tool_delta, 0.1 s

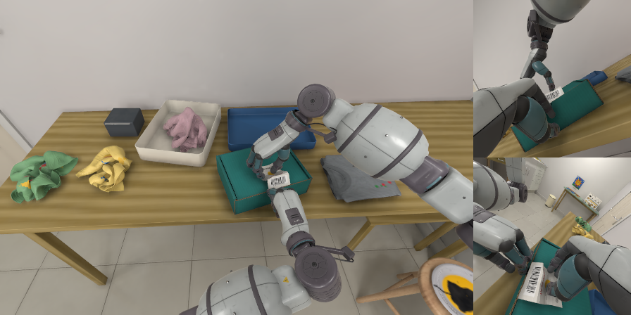R 97 535 464, 2 100 3, -98 2 -20, 20, tips 17 38 153, 30 79 155, 6 77 154. L 120 586 380, -18 76 62, 22 65 -73, 5, tips 21 -39 153, 24 -75 154, 9 -54 93. Base. Head -5 46. Camera 1435, 0 72 70, 100 0 0

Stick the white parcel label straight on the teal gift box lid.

R504498508500502500506t516494501i500502500m499506501 L500503496500500500506t500504500i499491500m500500500 B500500500 E501500
